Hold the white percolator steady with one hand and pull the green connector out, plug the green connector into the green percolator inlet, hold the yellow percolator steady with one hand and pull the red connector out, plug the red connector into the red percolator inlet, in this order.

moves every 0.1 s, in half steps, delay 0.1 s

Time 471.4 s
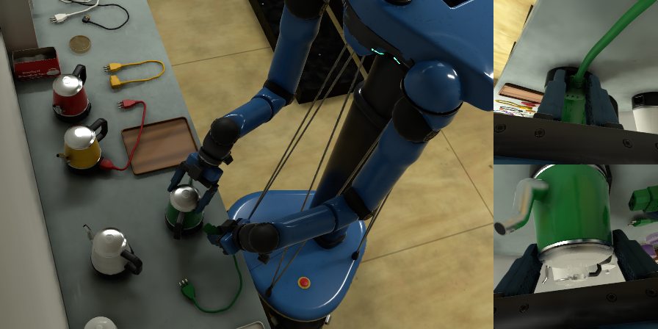C557 R503900474460578452577501437089e569883563 L525916457454579541433500425028e621883471

R497506499501500497500 L493540507500498500500
L491532508
L490524507
hold
L498502501
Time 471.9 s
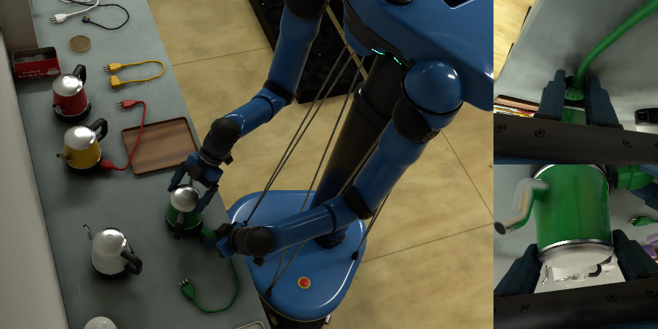C557 R503900474460578452577501437089e568883563 L523924459454579541434500425028e621883471

hold
hold
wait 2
L496500498
hold
hold
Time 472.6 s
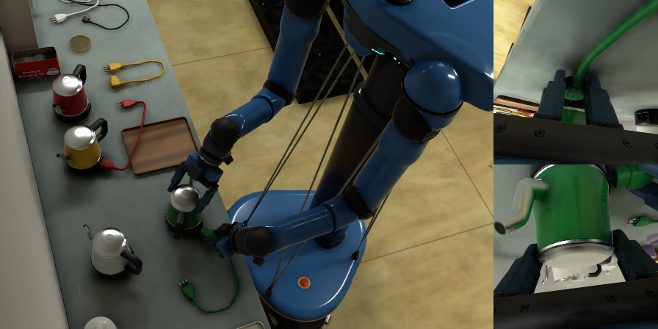C557 R503900474460578452577501437089e568883563 L523924459454579541434500425028e621883471

L497500499
hold
hold
hold
R498502501 L496502505
R498498501 L490502509499498498500
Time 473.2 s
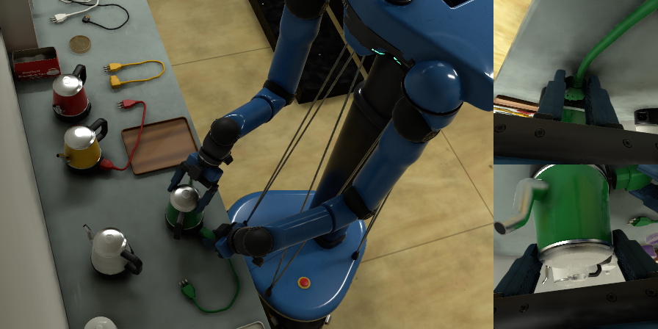C557 R503900474460578452577501437089e568883563 L522924459454579541434500425028e620883471

R497500499 L488502511
R499504498 L488500511
R502512499 L490500509
R504518499 L489500512
R503526498 L486500514
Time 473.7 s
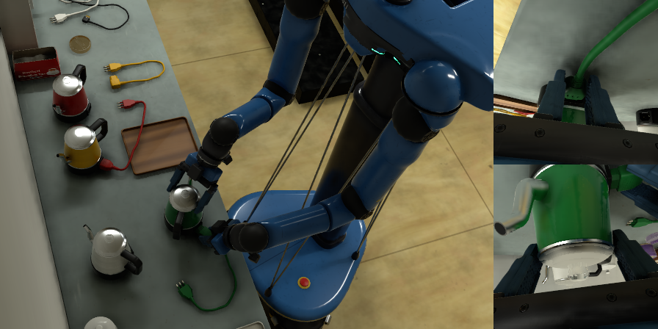C557 R502900474459578452577501437089e569883563 L520924461454580539435500424028e619882471

R507530496 L482502517
R508532494 L482502517
R512532492 L482502517
L482502517
R510530493 L487502513
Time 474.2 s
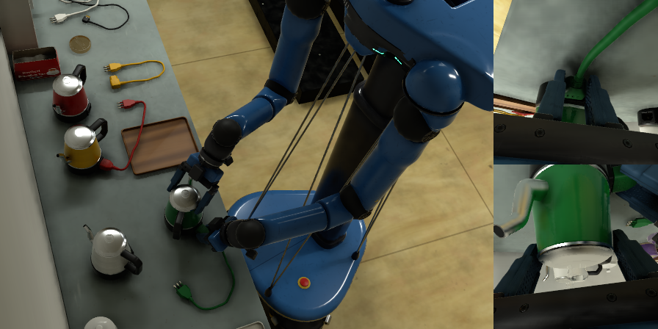C557 R502900474457577452577503436089e569883564 L518924463454580538436500424028e618882471

R507530496 L494502506
R503530501 L499502503
L501500502
hold
L501500502
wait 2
L503500501
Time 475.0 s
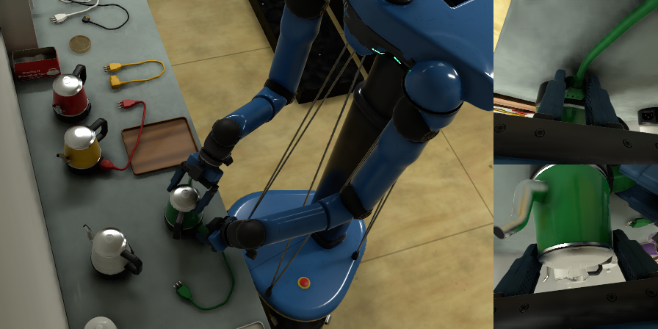C557 R502900474458577452577503436089e569883564 L518924463453579539436500423028e618882471

hold
L503500498
hold
hold
R501514502 L500500500
R501504502502498492510 L498500501500504500520
R500502500
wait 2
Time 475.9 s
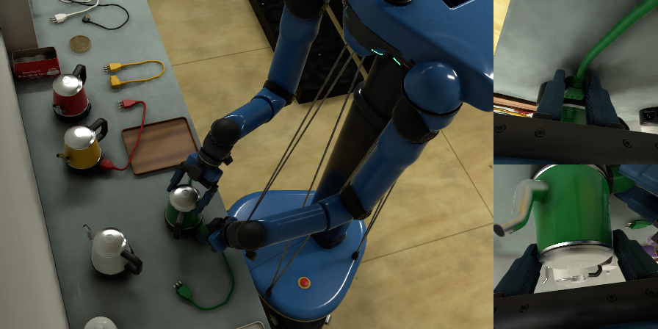C557 R502900474459578453577502437089e569883563 L518924463454579540434500424044e618882471

R502502499
hold
R501494502 L503496498
R505474504 L514476488
R507452507 L525452476500498500500
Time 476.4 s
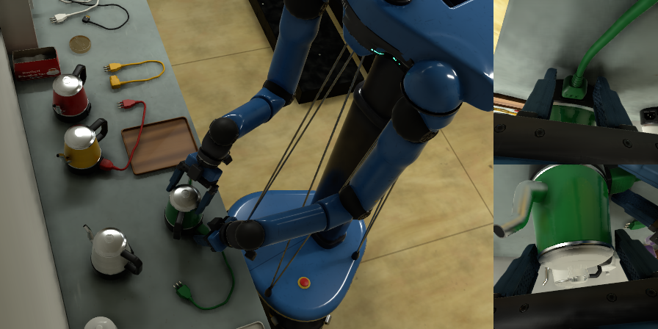C557 R502899474461579452578500437094e568883563 L518923462454579540434500425048e618882471

R502432506 L517432464501490502500
R488426501498496501500 L499422455501482502500
R459448479497490502500 L466424450503474501500
R432476459497488502500 L439432449504466502500
R418492449497486502500 L428436450502464503500
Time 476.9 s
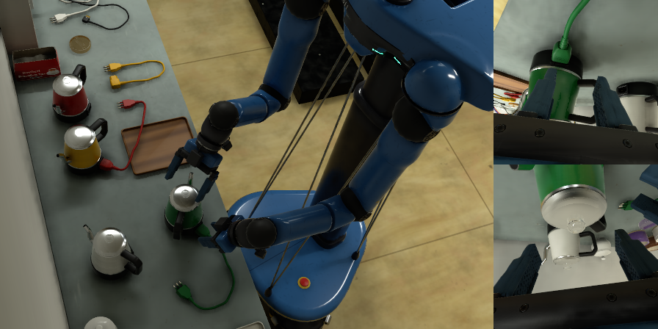C557 R497884472462577449581500441094e560882553 L516904451447578533448500415048e613881467

R418494449497484502500 L429436452499464503500
R423494453497486502500 L433434451499462503500
R427492455498488501500 L437436453501462502500
R439494464498488501500 L448446463500470500500
R456496474498492501500 L463462470498478501500
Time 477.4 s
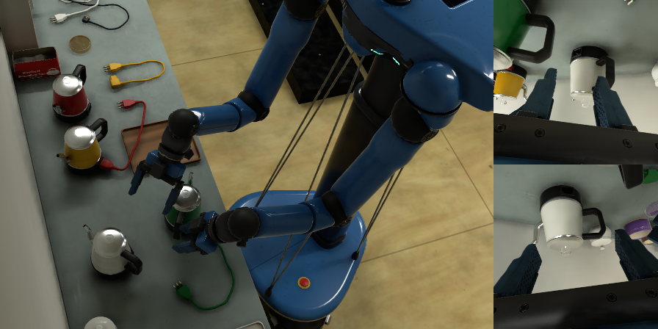C557 R476882459469576443588500452094e544875541 L497886438437577513480500402048e598876461

R479500487 L480480485
L495492496500496500500
hold
hold
R500500500
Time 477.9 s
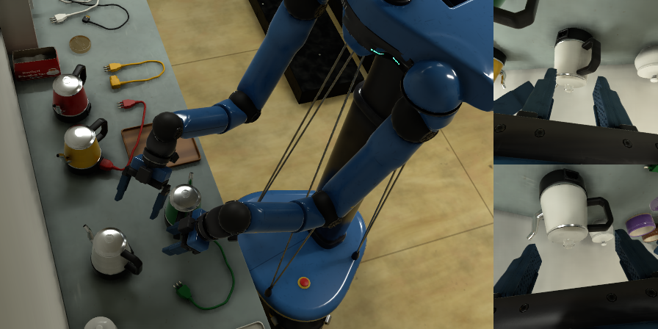C557 R472882457470575441589500454094e542874539 L494882435437577508488500401048e595875460

hold
L500502500
hold
hold
hold
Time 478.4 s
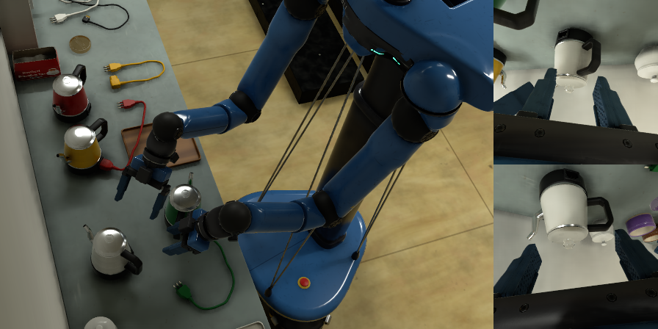C557 R471882456470575442589500454094e542874539 L494883435437577508487500401048e595875460

B500497499
B499490495
R499500503500498500500 B498480490
L497500507 B496470486
B495460482
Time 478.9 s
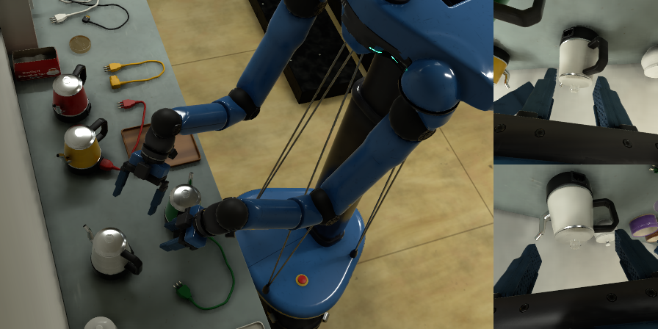C557 R468882464469576442588501453094e538874549 L490883442437577510485500401048e590875468

B494453478
R497498507 B493449476
B493447475
B493447475
B493449475
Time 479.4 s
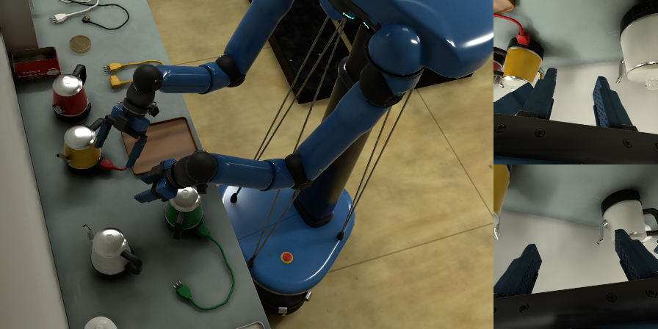C557 R450882504464575445584500445094e528874581 L470883479438577515477500403048e572875496

B494453477
B495459480
B496466484
B497475488
B498486493
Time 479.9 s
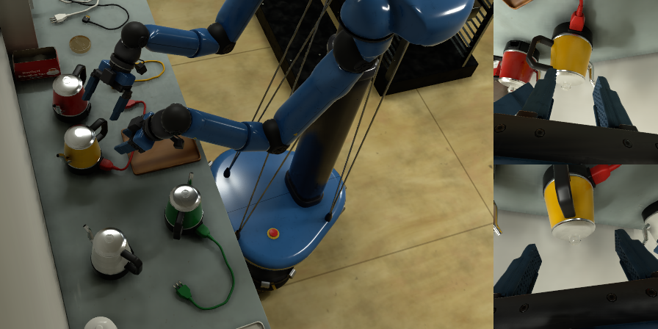C557 R438882538460575447579500439094e522874607 L457883512439577519469499405048e561875519

hold
hold
hold
hold
hold
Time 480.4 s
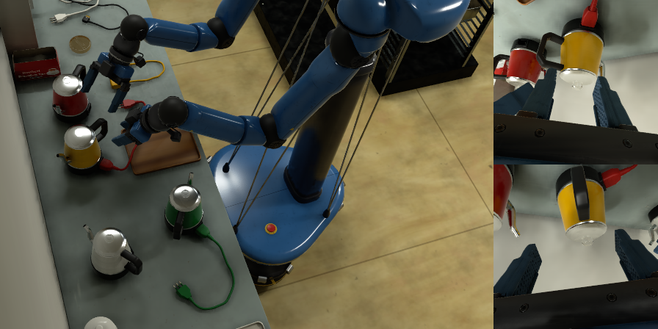C557 R438882539459575448579500439094e522874608 L456883514439577520469500405048e560875520

hold
hold
hold
hold
R493508471 L501524494
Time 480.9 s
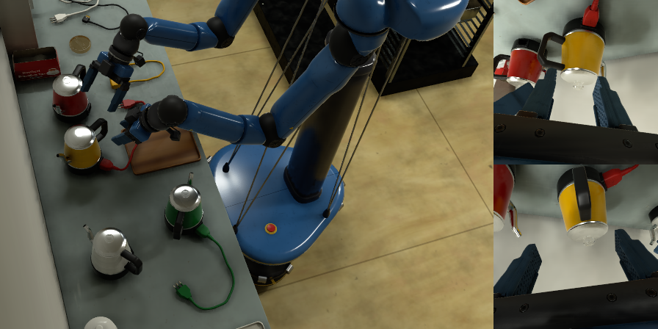C557 R438882540459575448579500438094e522874608 L456883515439577520469500405048e560875520

R483516446500502500500 L500550493
R482518442 L498572489
R487516448 L500584486501502502500
R493510468 L502590484
L502586484
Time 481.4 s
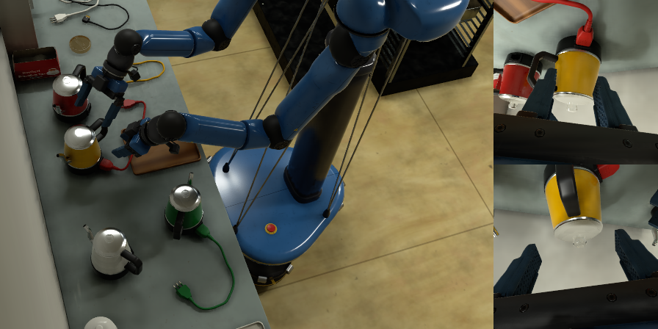C557 R434886528459575449578500438094e519870601 L456900512439577521468500405048e566877520

L501568490
L500548493
L502526496
L502508499
hold
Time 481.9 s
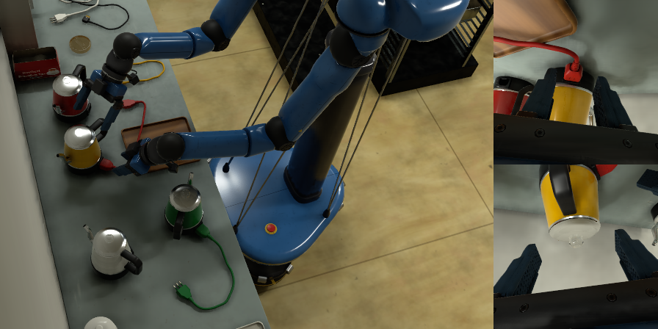C557 R434886527459575448578500438094e519870601 L456914510439576521468500405048e568878520

hold
hold
hold
L500498500
L500496500
hold
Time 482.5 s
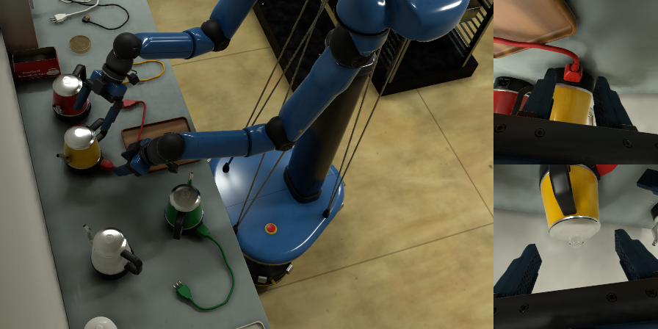C557 R434886527459575448578500438094e519870601 L456914510439576521468500405048e567878520

hold
hold
R486510486 L486510507
R474524472 L470522513
R470532467 L467526512
R474534469 L473522511
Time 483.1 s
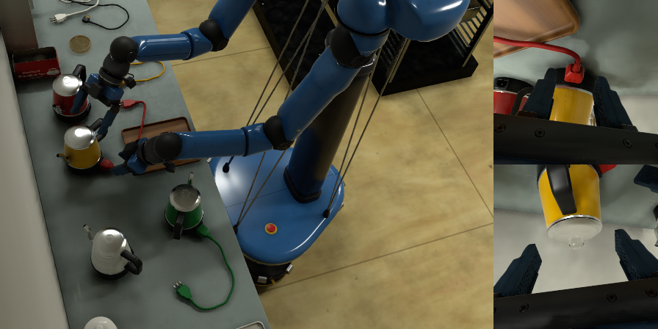C557 R431889523459575449578500438094e516868599 L451917511439576521468500405048e564876520

R483530478 L481520508
R491530487 L484520506
R494530492 L486520507
R496528493 L484516506
R497516495 L491510504
